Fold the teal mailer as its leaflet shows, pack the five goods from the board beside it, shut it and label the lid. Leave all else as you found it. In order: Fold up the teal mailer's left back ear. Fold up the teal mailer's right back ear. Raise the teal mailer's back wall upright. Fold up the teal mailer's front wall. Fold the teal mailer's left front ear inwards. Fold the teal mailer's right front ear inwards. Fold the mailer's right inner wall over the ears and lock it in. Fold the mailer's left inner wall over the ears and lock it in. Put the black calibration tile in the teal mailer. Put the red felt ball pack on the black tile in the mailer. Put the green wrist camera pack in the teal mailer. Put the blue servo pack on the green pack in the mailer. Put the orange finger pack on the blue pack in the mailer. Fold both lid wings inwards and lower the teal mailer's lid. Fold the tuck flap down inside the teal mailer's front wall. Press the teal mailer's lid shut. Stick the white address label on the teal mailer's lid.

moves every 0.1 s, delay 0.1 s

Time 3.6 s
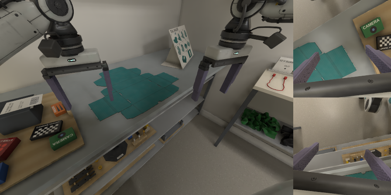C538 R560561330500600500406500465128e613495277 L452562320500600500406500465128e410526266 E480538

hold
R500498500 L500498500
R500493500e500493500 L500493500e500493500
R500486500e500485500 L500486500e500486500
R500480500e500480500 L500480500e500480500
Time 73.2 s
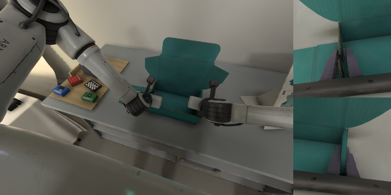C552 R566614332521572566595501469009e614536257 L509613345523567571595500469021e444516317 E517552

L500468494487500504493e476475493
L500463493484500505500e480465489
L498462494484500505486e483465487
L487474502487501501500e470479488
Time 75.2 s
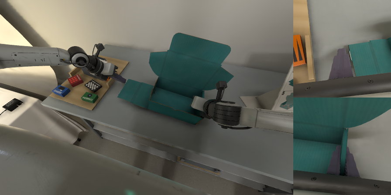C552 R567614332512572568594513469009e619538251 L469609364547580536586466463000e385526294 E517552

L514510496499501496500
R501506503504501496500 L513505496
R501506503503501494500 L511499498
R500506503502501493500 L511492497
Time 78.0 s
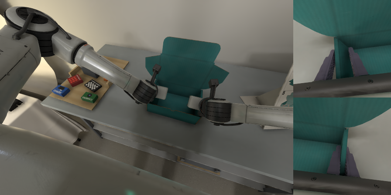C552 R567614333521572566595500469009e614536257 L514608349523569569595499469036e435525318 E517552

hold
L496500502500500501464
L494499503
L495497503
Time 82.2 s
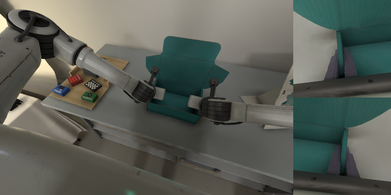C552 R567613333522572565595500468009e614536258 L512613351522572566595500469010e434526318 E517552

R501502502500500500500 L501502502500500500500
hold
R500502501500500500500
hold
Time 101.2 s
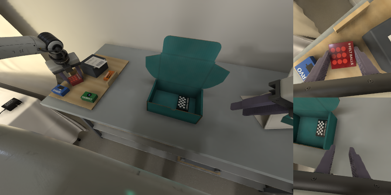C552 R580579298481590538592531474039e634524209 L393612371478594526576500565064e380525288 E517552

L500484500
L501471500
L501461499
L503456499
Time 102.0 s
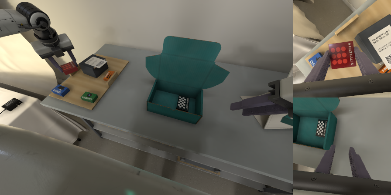C552 R580579298481590539592531474039e634524209 L399589369480594528579499561064e378521284 E517552

L552500482500514500500
L552500482500514499500
L552500482499515499500e508493509
L552501482499515500500e511490512
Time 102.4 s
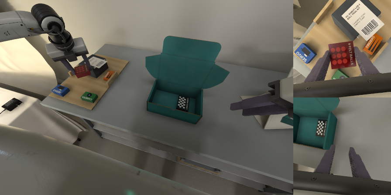C552 R580579298481590538592531474039e634524209 L421589362485594531590500543064e379521286 E517552

L552500482500515500500e513492514
L552500481499514499500e516492516
L552500481499514499500e518491517
L552501482500515499500e520490517
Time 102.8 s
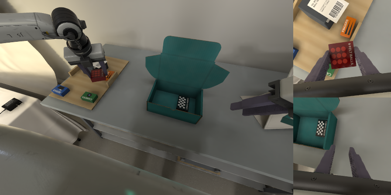C552 R580579298481590539592530474039e634524209 L443589354492594533597501523064e385516292 E517552

L553501482500515499500
L552500483500515500500
L552500484500514500500
L553501484499514499500e533491519
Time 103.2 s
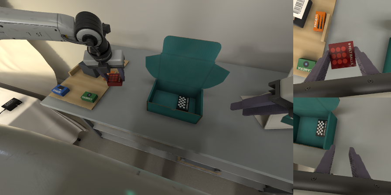C552 R580579298481590538592530474039e634524209 L466589346499594535600501500064e396512301 E517552

L553501485499513499500
L553501487500509499500
L553502487500505499500
L554502488500504500500
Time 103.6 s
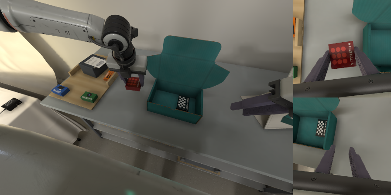C552 R580579298481590538592530474039e634524209 L489589339506594533598500483064e413509309 E517552

L554501489500504500500e551496511
L554502489500504499500e550497507
L554502490501504499500e549500504
L554502491501504499500e549504501
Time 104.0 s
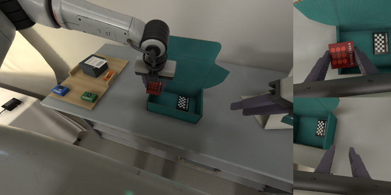C552 R580579298481590539592530474039e634524209 L516590333507594533597501476064e441508315 E517552

L553502491500504499500e548505498
L552502491500504499500
L548502492501504499500
L536502494
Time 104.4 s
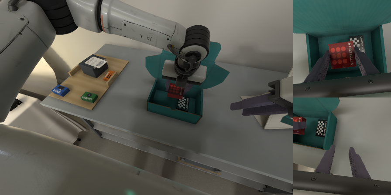C552 R580579298481590539592530474039e634524209 L537591330509594532596500472064e457510314 E517552

L522500496500502499500
L510500499
hold
hold
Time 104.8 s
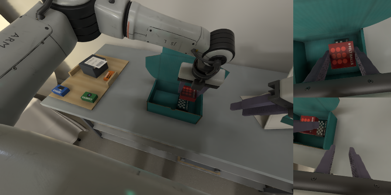C552 R580579298481590538592530474039e634524209 L548592328511594532595500469064e467512311 E517552

hold
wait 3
L499500500
hold
hold
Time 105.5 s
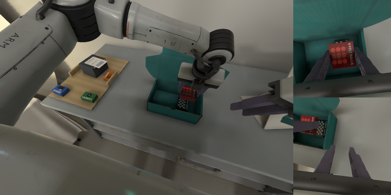C552 R580579298481590538592531474039e634524209 L547592328511594532595500468064e467512312 E517552

hold
L501506503
L502513506
L503523506
L502531505
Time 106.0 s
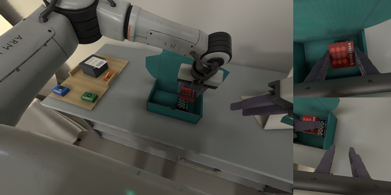C552 R580579298481590539592531474039e634524209 L548594329511594532595500469064e467514312 E517552

L501533503501500500500
L501530500
L500522499
L500513500500500500511
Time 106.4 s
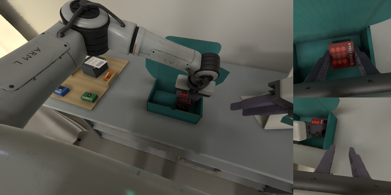C552 R580579298481590538592531474039e634524208 L548608330510594532595500469064e470521312 E517552

hold
L500501500
hold
hold
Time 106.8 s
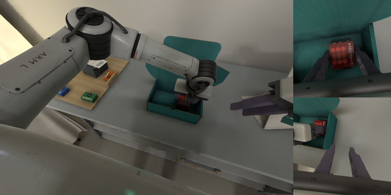C552 R580579298481590539592531474039e634524209 L548611330510594533595500469075e470523312 E517552

hold
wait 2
L499493499
L499484497
L498470494
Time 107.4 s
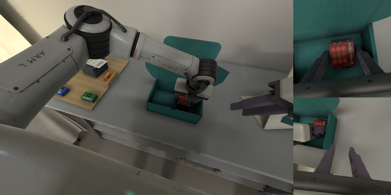C552 R580579298481590538592531474039e634524208 L548609330511594533595500469075e470523312 E517552

L496460493
L490459494e486472499
L481466496
L468478502500500500500
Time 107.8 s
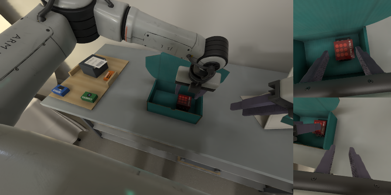C552 R580579298481590538592531474039e634524209 L545593328511594533595500469075e466513312 E517552

L456489507
L450496510500500500500
L448498511
L448499511
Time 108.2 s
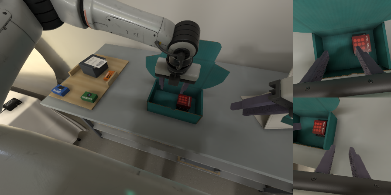C552 R580579298481590539592531474039e634524208 L526588330512594533595499468075e448508314 E517552

L448499510501499501500
L448499510e449499492
L448499510500500500503e448500487
L448500508500500500500e448503484
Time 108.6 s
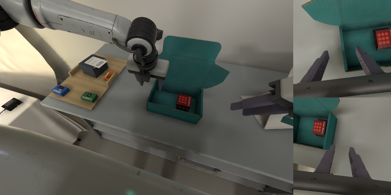C552 R580579298481590539592531474039e634524208 L503587335512593535595500469075e425508313 E517552

L447500507500500501506
L448500506
L448501505500499501503
L447501504
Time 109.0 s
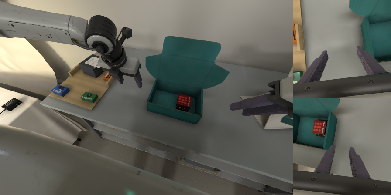C552 R580579298481590539592531474039e634524208 L480587338512593535595500468084e402511304 E517552

L447501503499500501504
L447502502
L447503501499499501503
L447503500
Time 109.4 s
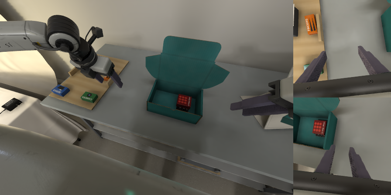C552 R580579298481590539592531474039e634524208 L457588339512593534595500469091e382519289 E517552

L448503500499499501500
L450503500
L454502500
L465502499
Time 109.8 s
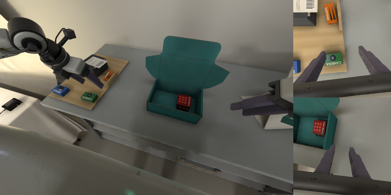C552 R580579298481590539592531474039e634524208 L435589339511594533595500469091e370528271 E517552

L478502500
L490500501
hold
L500500500
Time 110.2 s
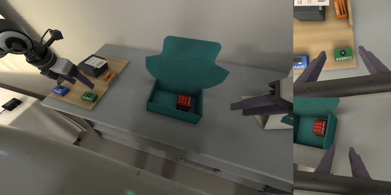C552 R580579298481590538592531474039e634524208 L426590339511594533595500470091e367532263 E517552

hold
L500500500499500500500
hold
L500503500
L500510499
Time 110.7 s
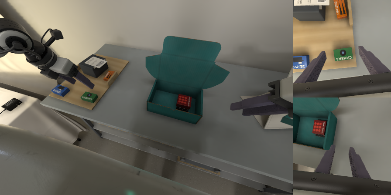C552 R580579298481590538592531474039e634524208 L426590339511594532595500470091e367532263 E517552

L500521498
L500532498
L500538499e501504499
L499537499
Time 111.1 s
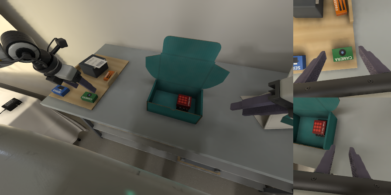C552 R580579298481590539592531474039e634524209 L426598338510594532595500470091e367532263 E517552

L500529500
L500519500
L500510500
hold
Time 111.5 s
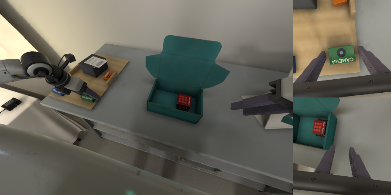C552 R580579298481590539592531474039e634523209 L426611338510594532595500470091e367532264 E517552

L500501500
L500500500500500500471
hold
hold
hold
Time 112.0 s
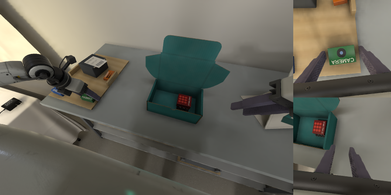C552 R580579298481590538592531474039e634523209 L426612338510594532595500470091e368532264 E517552

hold
hold
hold
hold
L500493500500500500490
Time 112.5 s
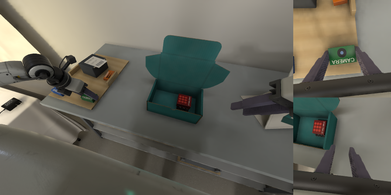C552 R580579298481590538592531474039e634523209 L426612338510594532595500470069e368532264 E517552

L500484500
L503472500
L508465500
L521468500
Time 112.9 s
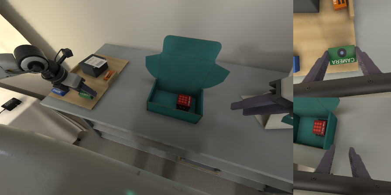C552 R580579298481590538592531474039e634524209 L427603338511594533595500470069e367532263 E517552

L534477501
L546485502e518480539
L553490501e522476544
L556492501e529476546
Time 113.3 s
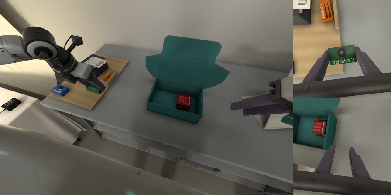C552 R580579298481590539592530474039e634524209 L443594339510594532595500470069e372528274 E517552

L556494501500501499500e534479544
L556494501
L556494499
L556496498
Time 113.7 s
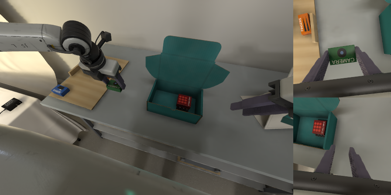C552 R580579298481590538592530474039e634524209 L468591339510594532595500469069e387518294 E517552

L556497498e550486531
L556498497
L556499497
L555501496
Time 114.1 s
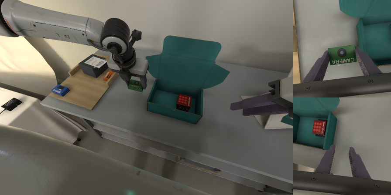C552 R580579298481590538592530474039e634524209 L492590338510594532595500469069e409512309 E517552

L555502495
L554502494e554497509
L550502495501501500500
L538502496
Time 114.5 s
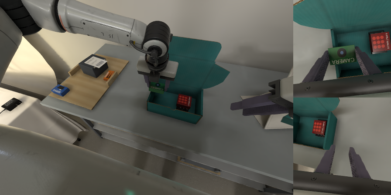C552 R580579298481590538592530474039e634523209 L516591335510594532595500469069e433511315 E517552

L524502497
L510500499
L503500500500500499500
hold
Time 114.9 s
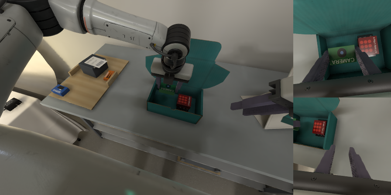C552 R580579298481590539592530474039e634524209 L525591334510594532595500469069e445511316 E517552

hold
L499507500
L500516500
L500527500
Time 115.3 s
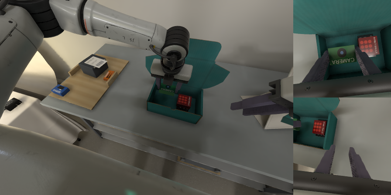C552 R580579298481590539592531474039e634524209 L525594334511594532595500469069e445512316 E517552

L500535500
L500537500
L500533500
L500524500
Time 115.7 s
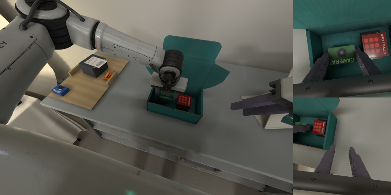C552 R580579298481590538592531474039e634524209 L525610334511594532595500469069e447521317 E517552

L500515500500500500510
L500507500
hold
hold
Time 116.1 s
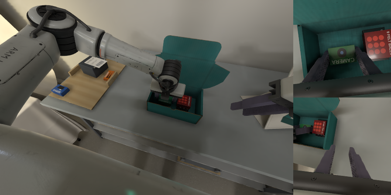C552 R580579298481590539592531474039e634524209 L525614334511594532595500469069e448524317 E517552

hold
hold
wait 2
L500493500
L500483499e498487499
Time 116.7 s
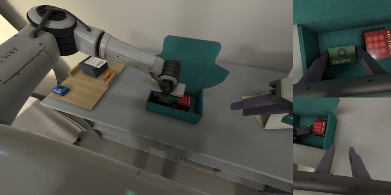C552 R580579298481590538592531474039e634524209 L525614334511594532595500469079e448524317 E517552

L500469499
L499458499
L494455499
L487459500
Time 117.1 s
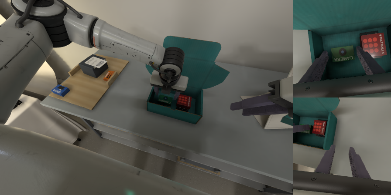C552 R580579298481590538592531474039e634524209 L525602334511594532595500469079e446517317 E517552

L474472502
L462484505501500500500
L452492507501501500500e451494492
L448496507501501500500e447496488
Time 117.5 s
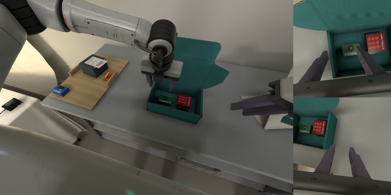C552 R580579298481590539592531474039e634524208 L514589335511594533595500469079e433510315 E517552

L448498507
L448499507501500500503
L447499507
L447499506500500501504
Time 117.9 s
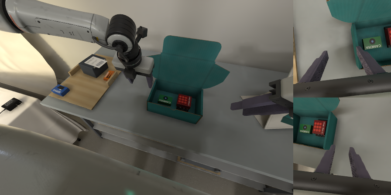C552 R580579298481590539592531474039e634524208 L492587338512593535595500468079e410511308 E517552

L447500506e454510471
L447501506e458511468
L447501506499501500500e460514464
L447502506499501501503
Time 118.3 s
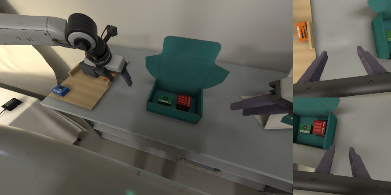C552 R580579298481590539592531474039e634524208 L468587341512593535594500467083e389516296 E517552

L447502506
L447501505500500501500
L447501505
L447502506499501501503
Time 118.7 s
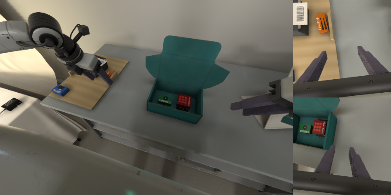C552 R580579298481590538592531474039e634524208 L445588343513593534594500466086e374524279 E517552

L447502506
L447502506
L447501505
L447502505500501501500
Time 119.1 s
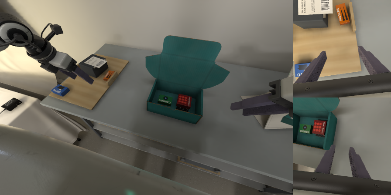C552 R580579298481590539592531474039e634524208 L422588346513594533594500465089e368531264 E517552

L448502506e497511483
L448502506499501501503e498510488
L450501506
L453502504
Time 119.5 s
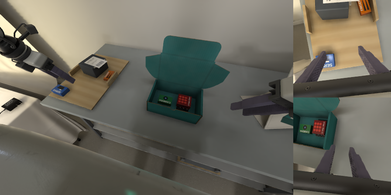C552 R580579298481590539592531474039e634524208 L399589348513594532593500463089e366536256 E517552

L465501503
L479500502
L490500502
hold
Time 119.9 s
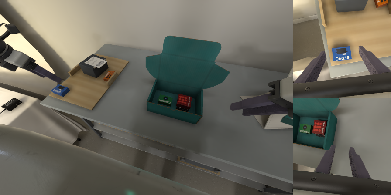C552 R580579298481590539592531474039e634524208 L384590350513594532593500463092e365537254 E517552

hold
hold
hold
hold
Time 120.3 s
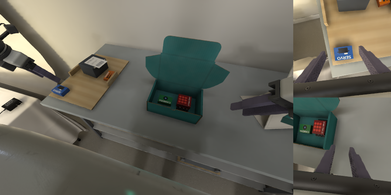C552 R580579298481590538592531474039e634524209 L383590350512594532593500463092e365537254 E517552

L500507500
L501515500500501500500
L501527500
L501536500
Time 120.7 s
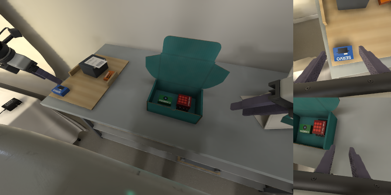C552 R580579298481590539592531474039e634524209 L383594350513594532593500462092e365537254 E517552

L500538500e500501499
L500534500e501503503
L500524500
L500514501
